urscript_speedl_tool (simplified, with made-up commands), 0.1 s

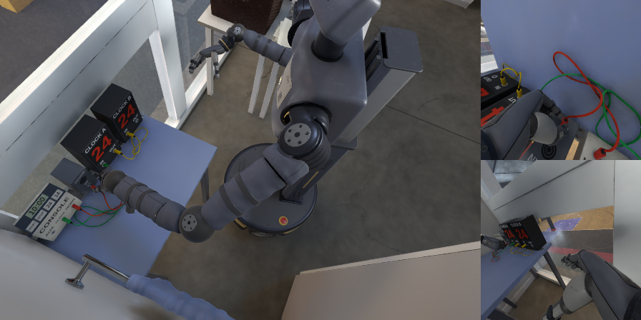R -70 961 845, -17 58 -80, -98 0 20, 96, tips 15 -12 123, 21 106 124, 4 106 125, -13 107 122, -28 104 102. L -426 1006 325, -84 53 -13, -29 -64 -71, 1, tips 15 -37 124, 16 -60 125, 7 -45 64, -10 -42 58, -22 -41 52. Base. Camera 1052, 8 91 41, 100 -9 0

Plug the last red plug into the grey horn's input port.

right: speedl(in_tool([0.000, 0.000, 0.000, 0.00, 0.00, 0.00]), a=5)
right: rq_move(0)
right: set_thumb([0.000, 0.000, 0.000])
right: set_index([0.000, 0.000, 0.000])
right: set_middle([0.000, 0.000, 0.000])
right: set_ring([0.000, 0.000, 0.000])
right: set_little([0.000, 0.000, 0.000])
left: speedl(in_tool([-0.004, -0.001, 0.003, 0.00, 0.00, 0.00]), a=5)
left: rq_move(255)
left: set_thumb([0.000, -0.026, -0.010])
left: set_index([0.000, 0.021, -0.010])
left: set_middle([0.000, 0.000, 0.000])
left: set_ring([0.000, 0.000, 0.000])
left: set_little([0.000, 0.000, 0.000])
set_base([0.000, 0.000, 0.00])
